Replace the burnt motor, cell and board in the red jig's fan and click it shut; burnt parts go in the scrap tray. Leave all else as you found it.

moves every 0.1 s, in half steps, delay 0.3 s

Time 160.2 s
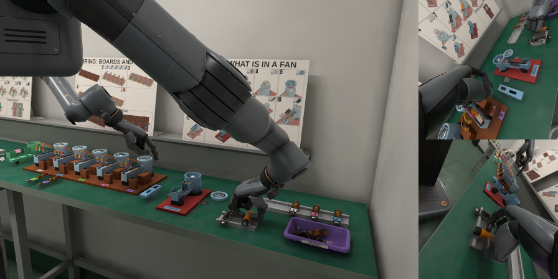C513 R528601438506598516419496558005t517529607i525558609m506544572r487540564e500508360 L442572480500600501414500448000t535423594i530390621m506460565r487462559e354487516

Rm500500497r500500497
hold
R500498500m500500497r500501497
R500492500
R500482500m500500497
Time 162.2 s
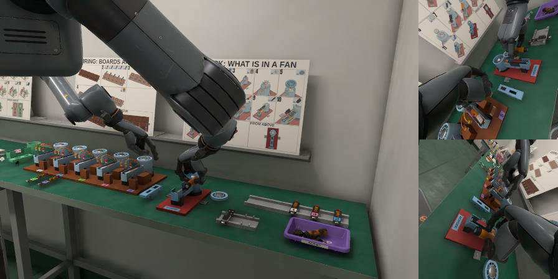C513 R485585466507598517421495561005t517530608i525557609m506545564r486543556e498511361 L442572480500600501414500448000t535423594i530390621m506460565r487462559e354487516

hold
hold
hold
R500502500498502500500
R498504500496502497500
R498506502
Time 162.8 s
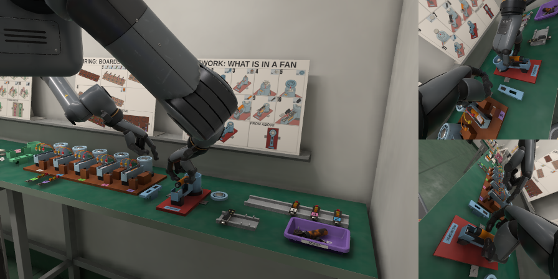C513 R481587469507598517421495561005t517530608i525557609m506545564r486543556e496513364 L442572480500600501414500448000t535423594i530390621m506460565r487462559e354487516

R498508502496500497500
R500514500
R500520500
R500522500
R500520500
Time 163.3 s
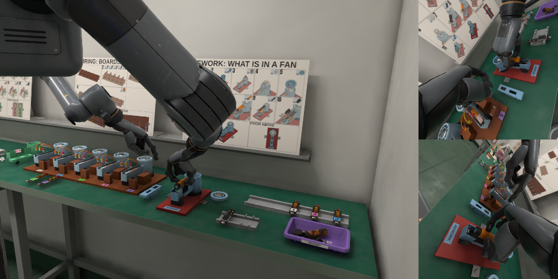C513 R480589469509599514422499562005t517530608i525557609m506545564r486543556e495513366 L442572480500600501414500448000t535423594i530390621m506460565r487462559e354487516

R500516498
R500514498t501505498i500495497
R498508500t500502499i500498499
Rt500499500i500501500
Rt500498500i500502500
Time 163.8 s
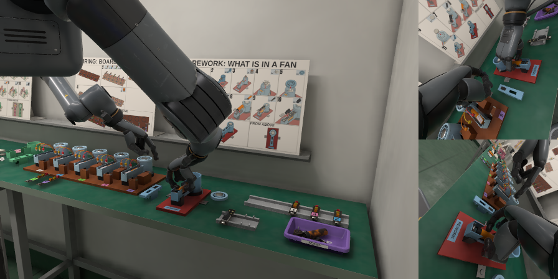C513 R480594469509599514422499562005t517530608i525558609m506545564r486543556e494515367 L442572480500600501414500448000t535423594i530390621m506460565r487462559e354487516

Rt500497500i500502500
Rt500497500i500503500
Rt501495500i501508500m500499503r500499503
Rt501497500i501508500m500500506r500498506
Rt500499500m500500506r500498507
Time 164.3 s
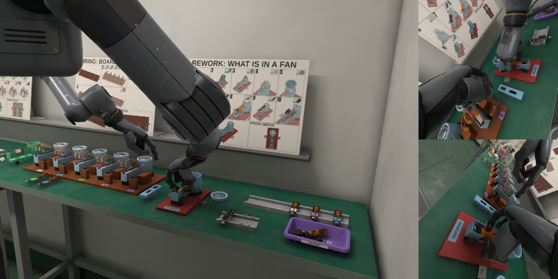C513 R480594469509599514422498562010t517527608i525560609m506545564r486543556e494515367 L442572480500600501414500448000t535423594i530390621m506460565r487462559e354487516

Rt500501500m500500506r500499506
Rm500499505r500500504
R500492500m500499504
R500482500r500500502
R502472500
